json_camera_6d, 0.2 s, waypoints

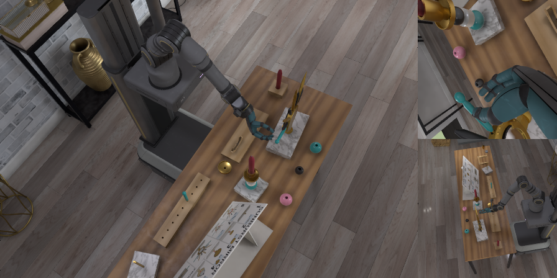R 237 -20 1338, 88 37 -30, -5 69 72, 20, tips 13 23 105, 20 55 105, 5 55 106. Base. Camera 2103, -10 -46 -88
{"arm": {"position": [0.237, -0.020, 1.338], "rotation": [-0.474, 0.618, -0.627, -0.047, 0.693, 0.719], "gripper": 0.020, "thumb": [0.013, 0.023, 0.105], "index": [0.020, 0.055, 0.105], "middle": [0.005, 0.055, 0.106]}, "base": [0.000, 0.000, 0.000]}

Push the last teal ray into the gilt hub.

{"arm": {"position": [0.185, -0.007, 1.337], "rotation": [-0.415, 0.536, -0.735, -0.125, 0.767, 0.629], "gripper": 0.019, "thumb": [0.012, 0.023, 0.105], "index": [0.020, 0.055, 0.105], "middle": [0.005, 0.055, 0.106]}, "base": [0.000, 0.000, 0.001]}
